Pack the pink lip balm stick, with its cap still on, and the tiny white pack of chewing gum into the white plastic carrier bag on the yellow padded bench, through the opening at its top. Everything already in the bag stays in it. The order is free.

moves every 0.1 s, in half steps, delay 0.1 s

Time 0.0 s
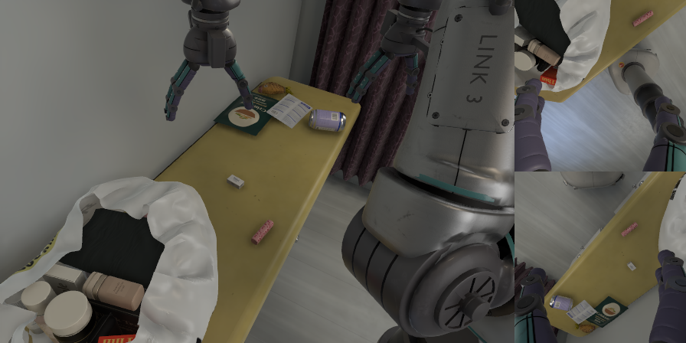C543 R553555357500600500405500468083t500450596i508549597m492549597e606503342 L492555337500600500595500532083t500550596i508451597m492451597e540499312

hold
R500502500 L500502500
R500510500e500510500 L500510500e500510500
R500520500e500522500 L500520500e500522500
R500528500e500532500 L500528500e500532500
R500538500e500538500 L500536500e500538500
R502546499e500542500 L500546500e500542500
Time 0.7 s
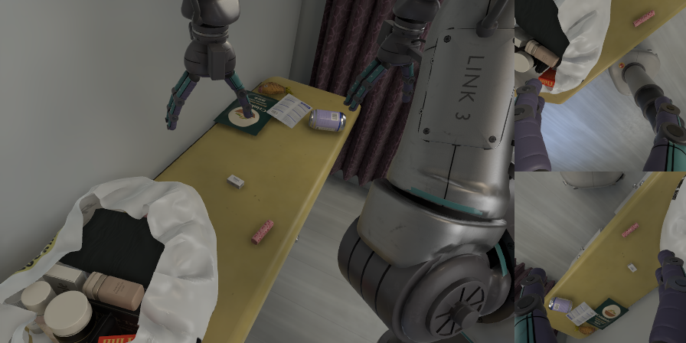C543 R553558357500600500405500468083t500450596i508549597m492549597e606507342 L492559337500600500595500532083t500550596i508451597m492451597e540504312

R501550497e500542500 L501552497e498542501
R499548498e498542501 L501548497e499542503
R500542500e498542501 L500542500e501540502
R500540500e500540500 L500540500e500540500
R500536500e500540500 L500536500e499540498
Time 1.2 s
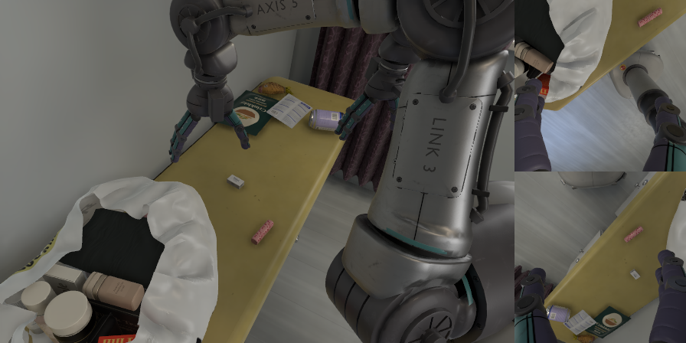C543 R553573357500600500405500468083t500450596i508549597m492549597e605519342 L492573337500600500595500532083t500550596i508451597m492451597e540515313

R500538500e500540500 L500538500e500540500
R500538500e500540500 L500538500e500540500
R500540500e500540500 L500540500e500540500
R500538500e500540500 L502538499e500540500
R502540499e500540500 L502540499e500540500
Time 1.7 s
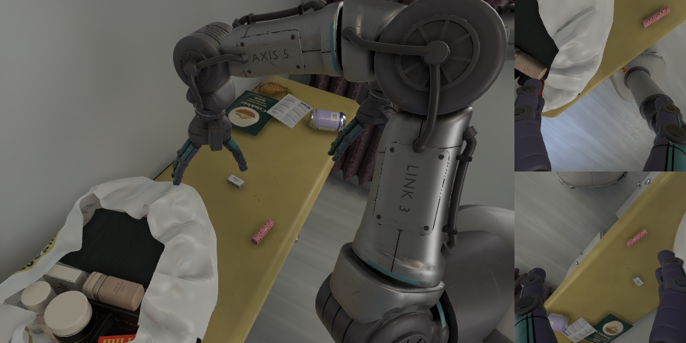C543 R553584357500600500405500468083t500450596i508549597m492549597e605530342 L492584337500600500595500532083t500550596i508451597m492451597e540526313

R502540499e500540500 L500540500e500540500
R500538500e500540500 L500538500e500540500
R500538500e500540500 L500538500e500540500
R500538500e500540500 L500538500e500540500
R500540500e500540500 L500540500e500540500
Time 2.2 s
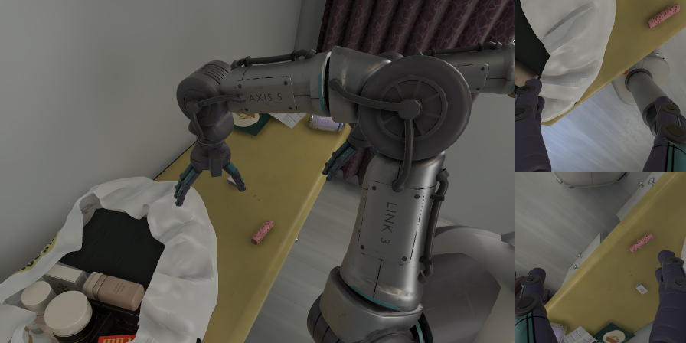C543 R553593357500600500405500468083t500450596i508549597m492549597e606541342 L492594337500600500595500532083t500550596i508451597m492451597e540537313

R499540498e500540500 L500540500e500540500
R499538498e500540500 L500540500e500540500
R500538500e500540500 L499538498e500540500
R500538500e500540500 L499538498e502540499
R500534500e502540499 L502534499e501540497
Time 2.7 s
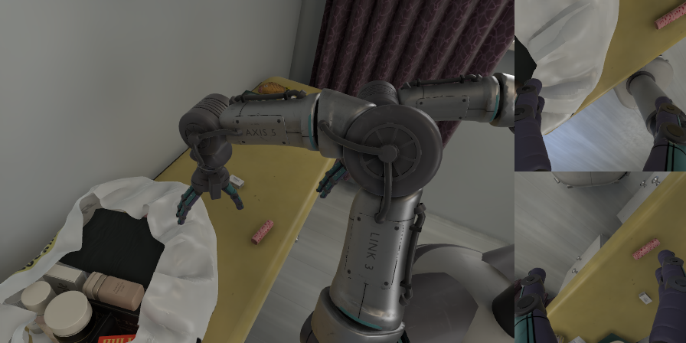C543 R553606357500600500405500468083t500450596i508549597m492549597e605552342 L492606337500600500595500532083t500550596i508451597m492451597e540548313

R502526499e501538497 L502526499e503538497
R502516499e501524497 L500516500e501524497
hold
R500502500
hold
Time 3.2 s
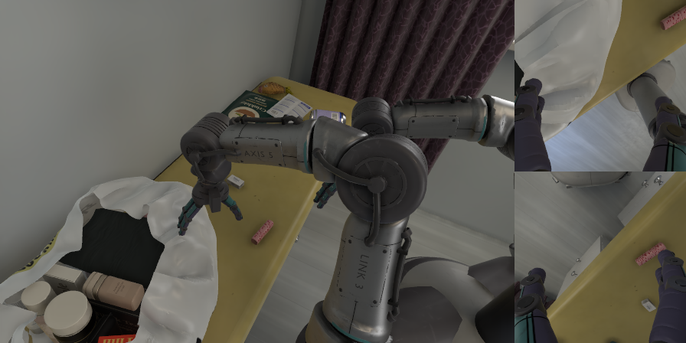C543 R553611356500600500405500468083t500450596i508549597m492549597e606560342 L492612337500600500595500532083t500550596i508451597m492451597e540556312

hold
hold
L520514520501514502500t500496500i500504500m500504500
L537526540501528502500t500493500i500507500m500507500
L546530550499534503500t500490500i500510500m500510500e512506508
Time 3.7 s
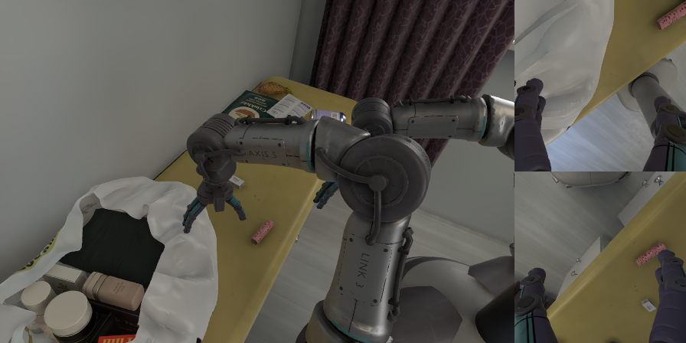C543 R553612356500600500405500468083t500450596i508549597m492549597e606559342 L495614340499600500597501525083t500548596i508453597m492453597e541556312

L547532552499536503500t500489500i500510500m500510500e503500501
L549534551501536502500t500490500i500511500m500511500e494500501
L548536549501536502500t500492500i500511500m500511500e488502503
L546538550502536504500i500511500m500511500e484504509
L543540549502536504500t500495500i500506500m500506500e487510519
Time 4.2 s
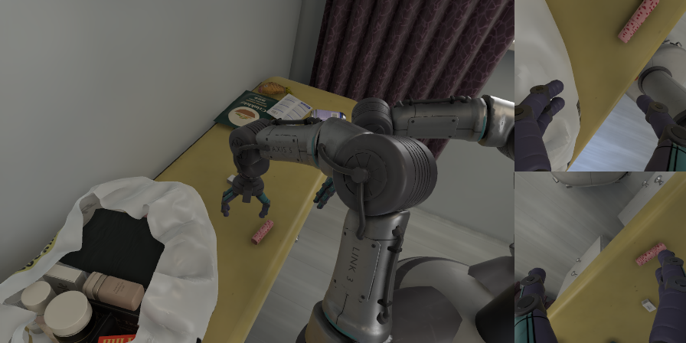C543 R553612357500600500405500468083t500450596i508549597m492549597e606560342 L507622353497600500600503494057t500535596i508467597m492467597e541557314

L542544545501534502500t500495500i500504500m500504500e487514525
L541550543501534502500t500493500i500504500m500504500e487520530
L534556538501536502500t500499500i500505500m500505500e491526534
L527562532501536502500t500484497i500517497m500517497
L517564519501534502500t500502500i500501500m500501500
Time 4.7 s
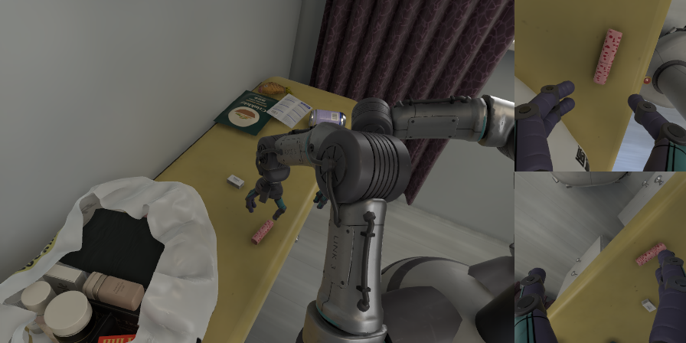C543 R553612357500600500405500468083t500450596i508549597m492549597e606560342 L519637366495600503591506458041t500528596i508476597m492476597e538562321

L506558508501528502500t500499500
L502534504501516502500t500501501i500495501m500495501
Lt500500499i500496500m500496500
Lt500500499
Lt500501500
L499502498t500498500i500502500m500502500
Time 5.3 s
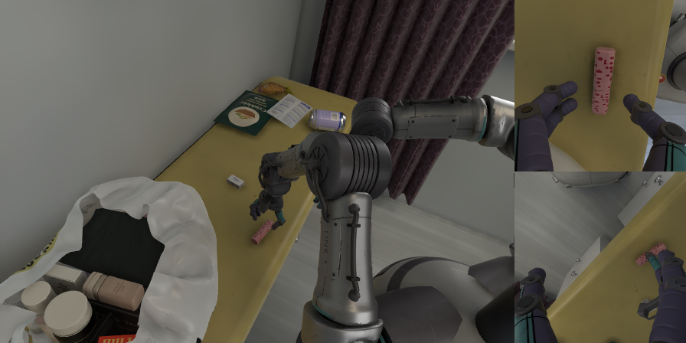C543 R553612357500600500405500468083t500450596i508549597m492549597e606560342 L520647368494600504582507443036t500524596i508477597m492477597e537567327

L500520496t500495500i500504500m500504500
L499536494t500482495i500514497m500514497
L498538496t500498500i500502500m500502500
L499532498
L500518500
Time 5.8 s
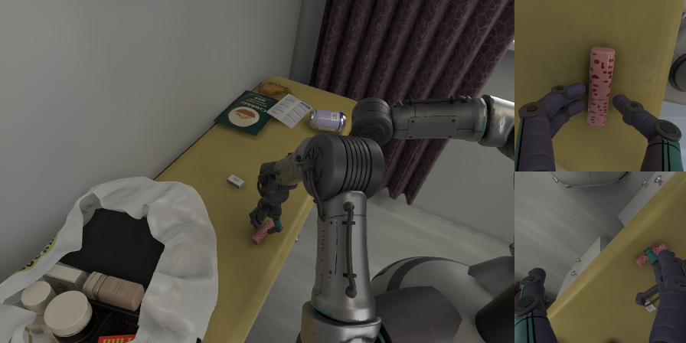C543 R553612357500600500405500468083t500450596i508549597m492549597e606560342 L520653367494600504582507443018t500514594i508484596m492484596e536570330

L500506500t500504501
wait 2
L500500500t500498500i500502500m500502500
Lt500495500i500505500m500505500
L500500500
Lt500495500i500505500m500505500
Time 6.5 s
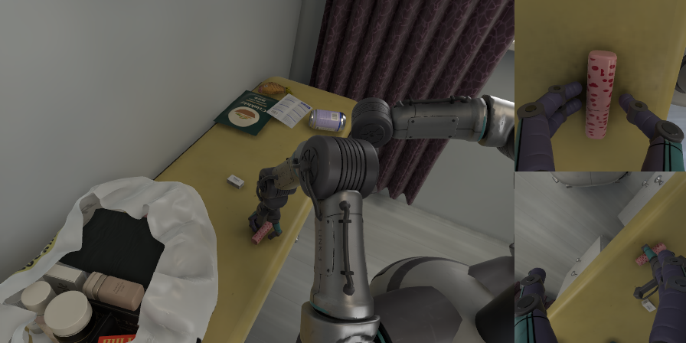C543 R553612357500600500405500468083t500450596i508549597m492549597e606560342 L520656367494600504582507444027t500519596i508481597m492481597e535571331

Lt500495500i500505500m500505500
Lt500495500i500505500m500505500
Lt500495500i500505500m500505500
Lt500499500i500501500m500501500
Lt500495498i500504498m500504498
Lt500491496i500507497m500507497
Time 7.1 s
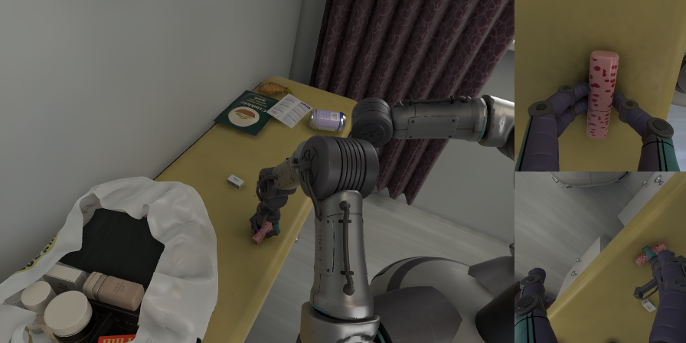C543 R553612357500600500405500468083t500450596i508549597m492549597e606560342 L520656367494600504582507444015t500514597i508487597m492487597e535571331

L500496500t500488495i500509497m500509497
L497472499
L494446496
L482424493500498500500
L464414487500496500500i500509497m500509497
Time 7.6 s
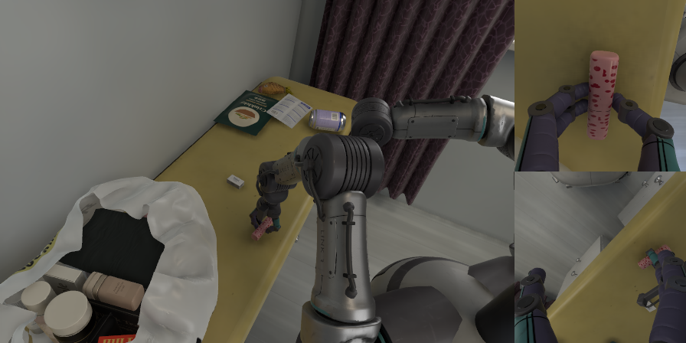C543 R553612357500600500405500468083t500450596i508549597m492549597e606560342 L519650367494600504582507443014t500513596i508488597m492488597e536568328

L445416480500496500500
L432424475500496500500
L425430474500494500500
L423432473
L422432471500496500500
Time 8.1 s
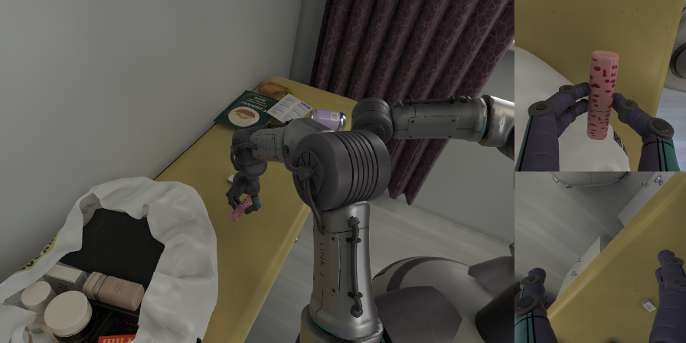C543 R553612357500600500405500468083t500450596i508549597m492549597e606560342 L504628362494600504585507447014t500513596i508488597m492488597e529559316

L422434471500496500500
L419440470498496501500
L415448470498496501500
L408462469500496500500
L404474466500496500500
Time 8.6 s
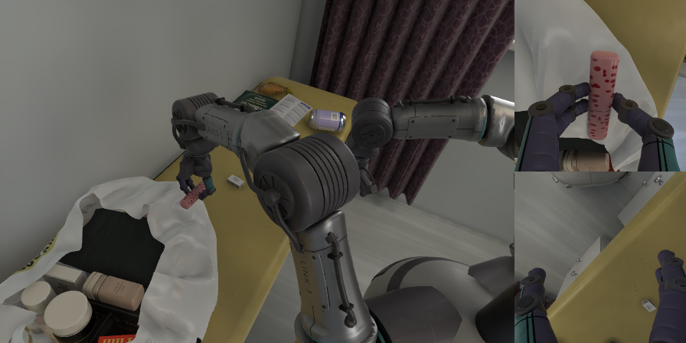C543 R553612357500600500405500468083t500450596i508549597m492549597e606560342 L481611354494600503587506450014t500513596i508488597m492488597e518558309

L401486465500496500500
L401500465501496502500
L407522467501496502500
L419544470500496500500
L446560482500496500500
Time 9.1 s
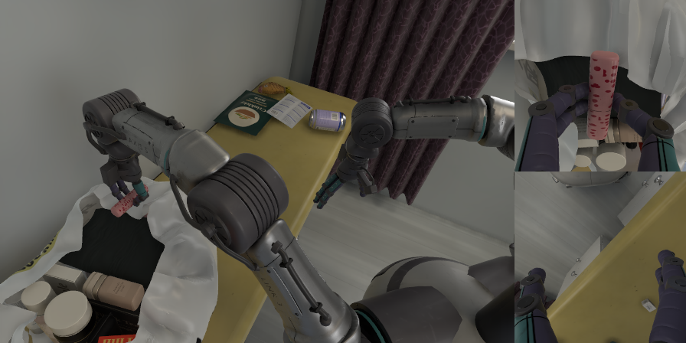C543 R553612357500600500405500468083t500450596i508549597m492549597e606560342 L455610344494600503588507454014t500513596i508488597m492488597e501568308

L472568491
L489558496
L499540498t500491497i500506498m500506498
L503522501t500497499i500502499m500502499
Lt500501500i500499500m500499500
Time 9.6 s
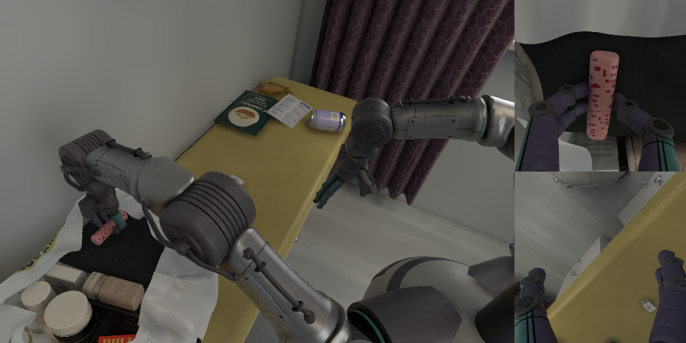C543 R553612357500600500405500468083t500450596i508549597m492549597e606560342 L447625341494600503589507455014t500513596i508488597m492488597e495574309

L500500500
Lt500501500i500499500m500499500
Lt500501500i500499500m500499500
Lt500503500i500497500m500497500
Lt500505500i500495500m500495500
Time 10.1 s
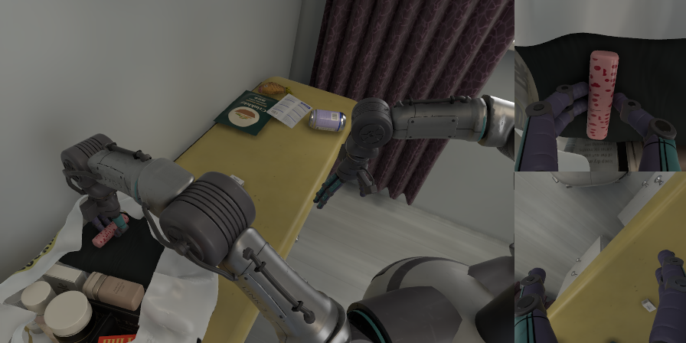C543 R553612357500600500405500468083t500450596i508549597m492549597e606560342 L447626341494600503589507455018t500515596i508486597m492486597e495575309

Lt500504500
hold
L501486502
L503456501
L508432509502494499500
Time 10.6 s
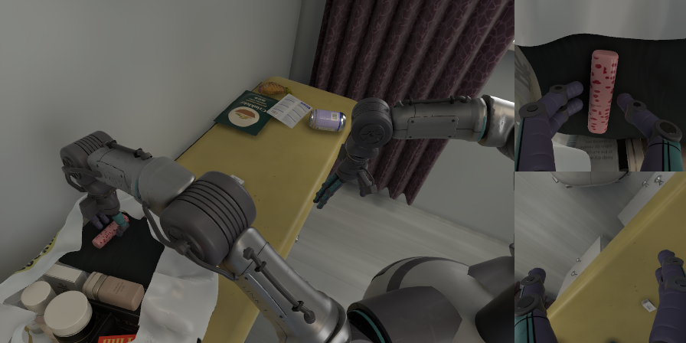C543 R553612357500600500405500468083t500450596i508549597m492549597e606560342 L447624341494600503589507455027t500519596i508481597m492481597e495574309

L522422525504482500500
L539432544508474499500t500503500i500498500m500498500
L553458562510470498500t500506500i500494500m500494500
L562482571512468497500t500509500i500492500m500492500
L565498574512466497500t500507500
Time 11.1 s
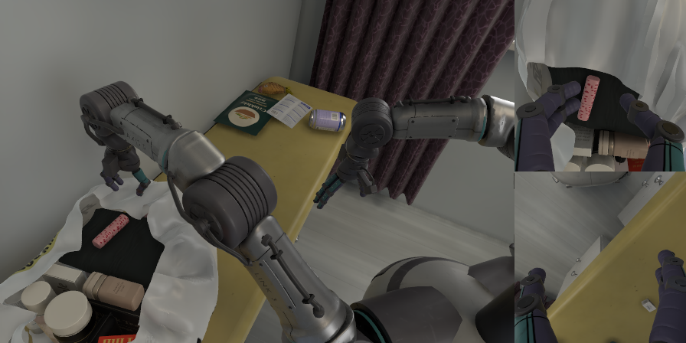C543 R553612357500600500405500468083t500450596i508549597m492549597e606560342 L456608353494599509597508475033t500523596i508478597m492478597e501571313

L565506574512466497500
L563516575512466497500
L562526571512466497500
L563534569512466497500
L562538567512466497500
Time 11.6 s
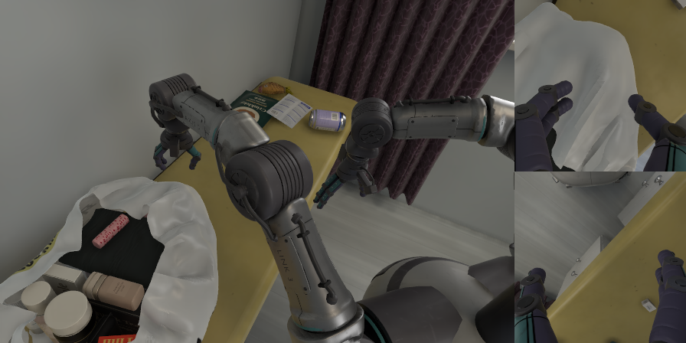C543 R553612357500600500405500468083t500450596i508549597m492549597e606560342 L472611371493598516600507505044t500528596i508473597m492473597e512570322

L559544566511466500500
L559546564511466500500
L559546564512468497500
L559546564512468497500
L558550562512466497500
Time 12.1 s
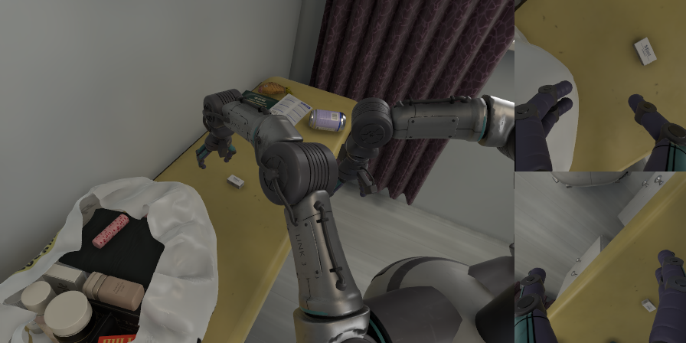C543 R553612357500600500405500468083t500450596i508549597m492549597e606560342 L491625391488596524592502539044t500528596i508473597m492473597e523575332

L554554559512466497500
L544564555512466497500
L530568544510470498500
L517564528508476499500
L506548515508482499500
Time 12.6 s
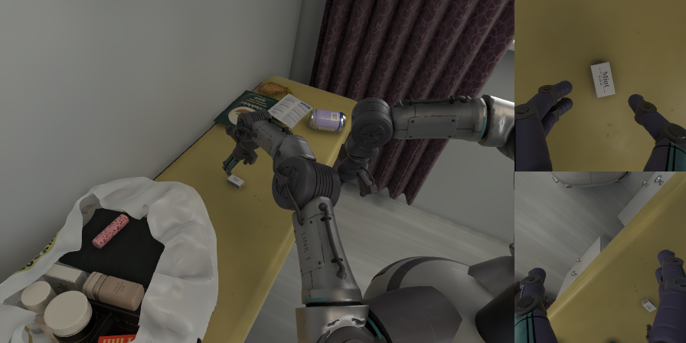C543 R553612357500600500405500468083t500450596i508549597m492549597e606560342 L502642406481594529576495565044t500528596i508473597m492473597e530591341

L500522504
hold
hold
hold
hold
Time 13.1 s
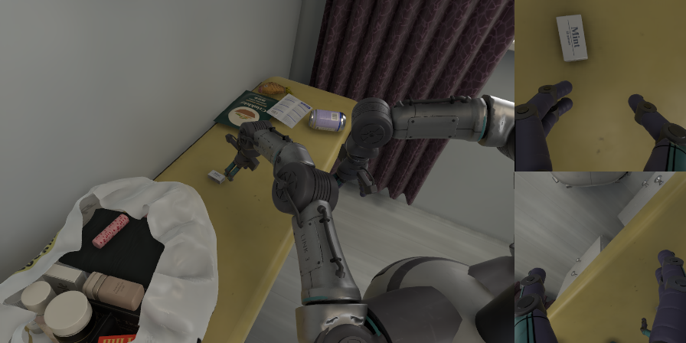C543 R553612357500600500405500468083t500450596i508549597m492549597e606560342 L503646407480593531572493569044t500528596i508473597m492473597e530595342

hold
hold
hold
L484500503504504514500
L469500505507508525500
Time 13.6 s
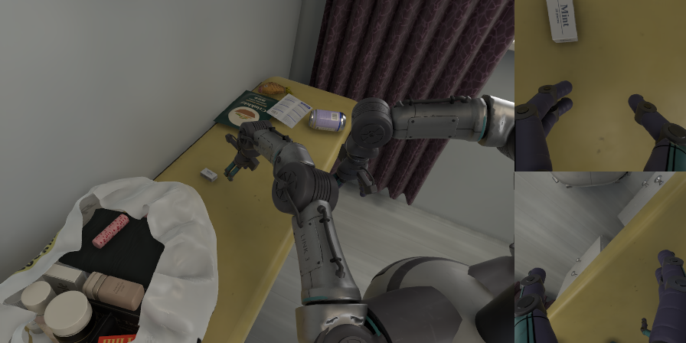C543 R553612357500600500405500468083t500450596i508549597m492549597e606560342 L502646407479593531572493569044t500528596i508473597m492473597e530595342

L466502506507510530500
L465504509508510529500
L466506508508510529500
L470508507508510527500
L483508505505506517500e498506501
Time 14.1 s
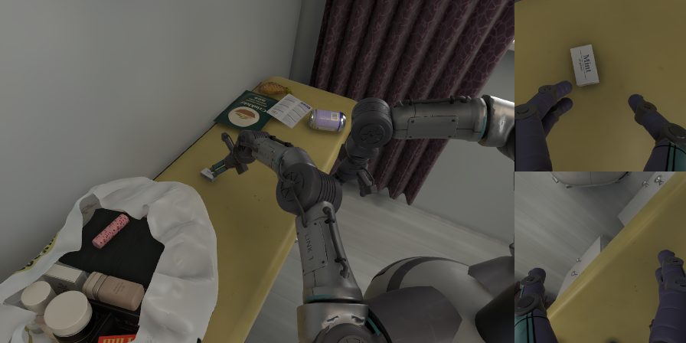C543 R553612357500600500405500468083t500450596i508549597m492549597e606560342 L492647409458581541578509562044t500528596i508473597m492473597e532596343

Le488496499
Le483490496
L499498498
Le484494498
L498504501499500503500t500498500i500502500m500502500e477500497
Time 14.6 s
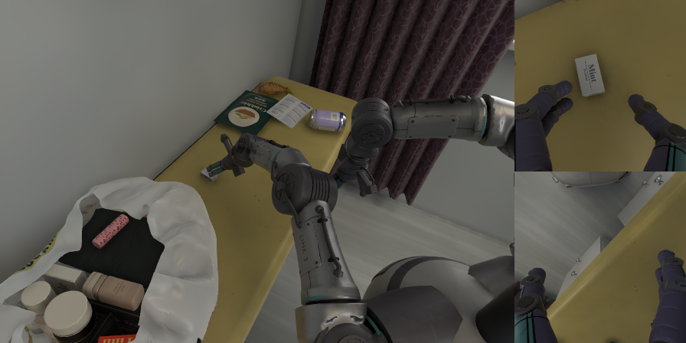C543 R553612357500600500405500468083t500450596i508549597m492549597e606559342 L491648409455579543579512560044t500528596i508473597m492473597e530596343

L490516507502504510500
L482530510504506514500t500493499i500505499m500505499
L484534509t500498500i500502500m500502500
L490528507t500497500i500502500m500502500
L495516504501500502500t500501500i500500501m500500501
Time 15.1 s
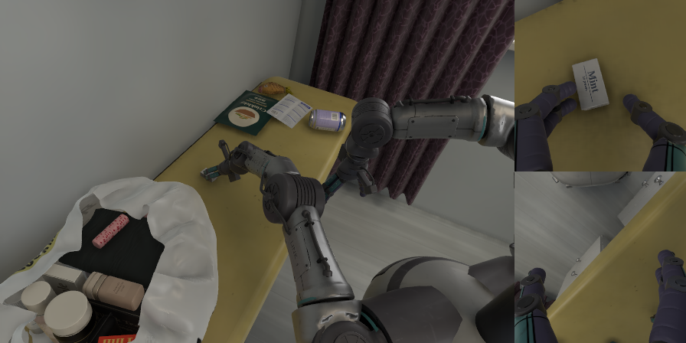C543 R553612357500600500405500468083t500450596i508549597m492549597e606560342 L488654411451575545579517559036t500524596i508477597m492477597e526601343

hold
hold
Li500500499m500500499
L502492499t500503500i500498499m500498499
L500474500t500505500i500496499m500496499
L497460499503500503500t500503500
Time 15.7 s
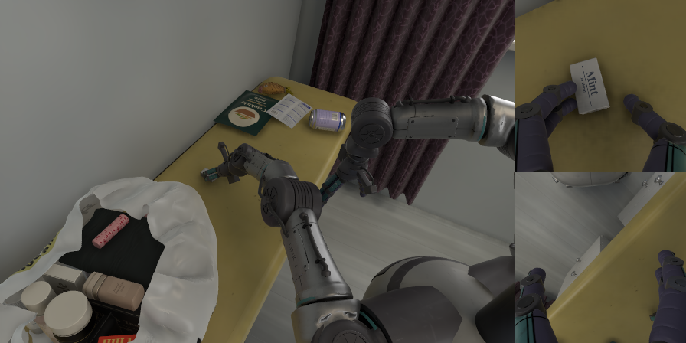C543 R553612357500600500405500468083t500450596i508549597m492549597e606560342 L487655412450574545579517559037t500525596i508476597m492476597e526604343

L494460496508496509500i500498500m500498500
L491470495509496511500
L495484498505498507500
hold
hold
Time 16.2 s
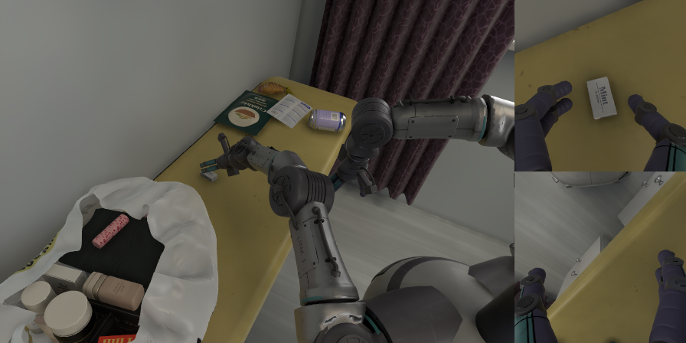C543 R553612357500600500405500468083t500450596i508549597m492549597e606560342 L486647411445569548577519561043t500528596i508473596m492473596e529597343

L495520502t500499500i500501500m500501500
L489538505
L488540507t500494500i500504500m500504500
L490532507t500499500i500501500m500501500
L495518502t500498500i500502500m500502500
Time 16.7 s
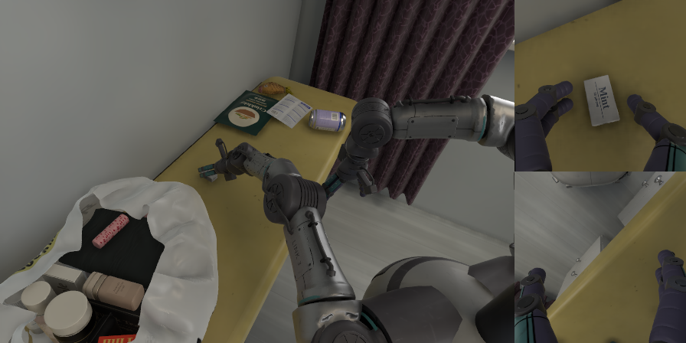C543 R553612357500600500405500468083t500450596i508549597m492549597e606560342 L484653412445569548577519561041t500526596i508474596m492474596e527604343

Lt500494499i500505500m500505500
Lt500499500i500501500m500501500
hold
L500500500t500499500i500501500m500501500
Lt500495500i500505500m500505500
L500500500t500495500i500505500m500505500
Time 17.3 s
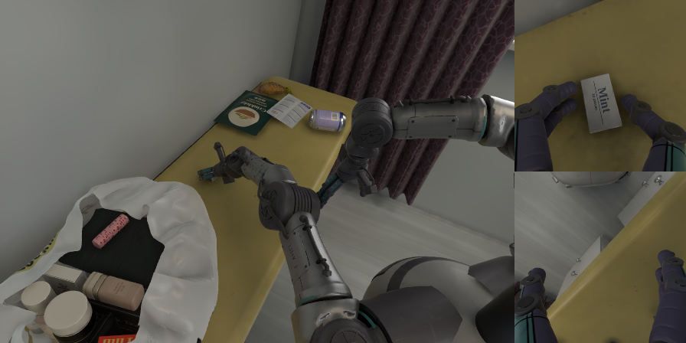C543 R553612357500600500405500468083t500450596i508549597m492549597e606560342 L483655413445569548577519561034t500522596i508477597m492477597e526607343

Lt500496500i500505500m500505500
L500500500t500496500i500505500m500505500
Li500502500m500502500
L500500500t500493498i500505499m500505499
Lt500501500i500502500m500502500
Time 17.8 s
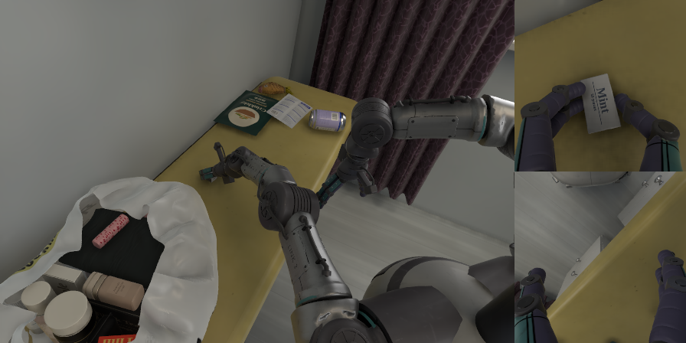C543 R553612357500600500405500468083t500450596i508549597m492549597e606560342 L483656413445569548577519561022t500516596i508483597m492483597e525607343

Lt500497499i500503499m500503499
Lt500493498i500507498m500506498
Lt500489496i500508497m500508497
L500496500m500508498
L499472498500496500500i500509497
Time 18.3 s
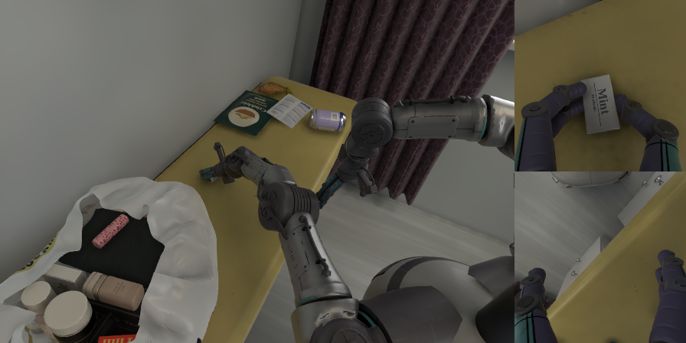C543 R553612357500600500405500468083t500450596i508549597m492549597e606560342 L483656413445569548577519561019t500515595i508484596m492485596e525608343

L498444490500492500500t500491497i500507498
L492424473501488502500i500502500m500512496
L485416456501482502500t500492498i500499501m500513496
L480420439500480500500t500493498m500510497
L477428427500480500500t500494499i500497502m500509498
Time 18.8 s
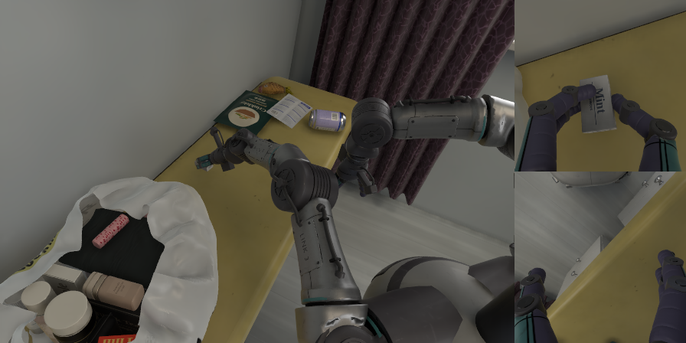C543 R553612357500600500405500468083t500450596i508549597m492549597e606560342 L481640407440568543570519568015t500513595i508491594m492483597e529593342

L474432420500480500500t500496499i500496501m500507498
L473434418500478500500t500498500i500496502m500506499
L473434418500478500500t500499500i500497501m500506499
L473436418500480500500t500500499m500505499e503442453
L472440416499480498500t500500499m500504499
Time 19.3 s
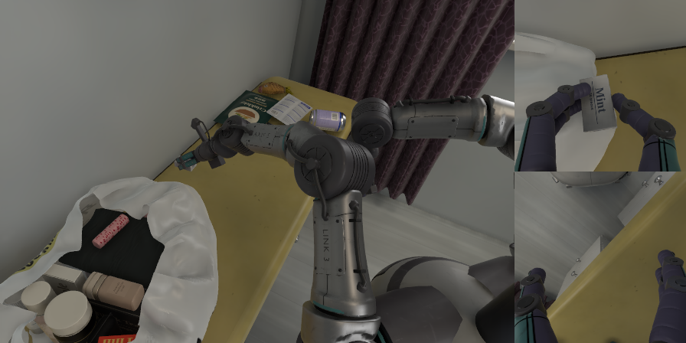C543 R553612357500600500405500468083t500450596i508549597m492549597e606560342 L474621386433568530556518581018t500514596i508487596m492483597e535572332

L470446413499480498500
L468456407500478500500t500499500m500504499
L466468403498478501500t500494499i500503499m500507498
L465484402498480501500t500491498i500505498m500509497
L465496402500480500500
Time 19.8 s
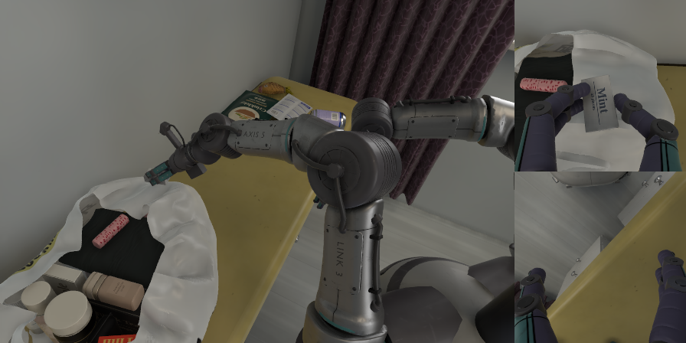C543 R553612357500600500405500468083t500450596i508549597m492549597e606560342 L464608358429568515537519591018t500515596i508488596m492484597e535560319

L469516404500480500500t500494498i500502499m500507498
L470536413500480500500t500497499i500499500m500506498
L480556439500482500500t500498499i500498501
L490566467500488500500t500499500i500497501m500505499
L496558486498494501500t500499500
